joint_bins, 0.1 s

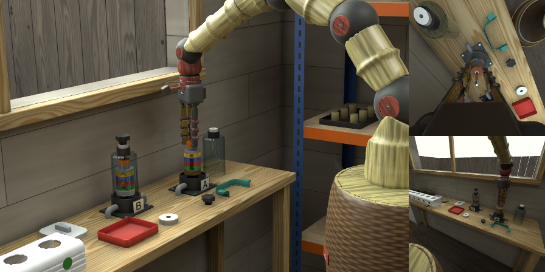R joints 45 38 22 63 0 57 109, 543 -516 164, 0 0 -100, -44 90 0, 32. Torso joints 245. Base. Camera 465 1496 695, 2 -97 -25, -100 -1 -2

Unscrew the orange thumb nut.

129 129 127 127 130 129 82 38 128 128 128 128
